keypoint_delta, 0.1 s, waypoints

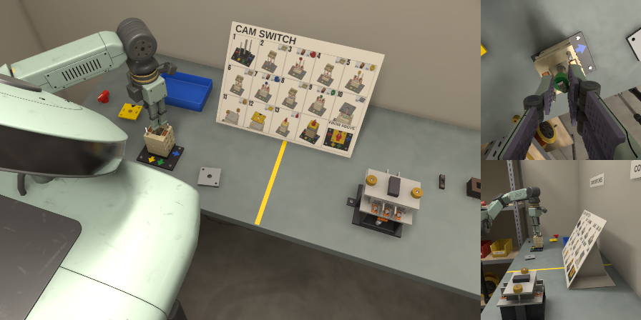R -207 743 681, 0 100 1, 71 0 -70, 16. Base. Camera 885, 2 80 59, 100 -2 0

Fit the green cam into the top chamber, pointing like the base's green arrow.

R501521501502501496494501501 B500500500
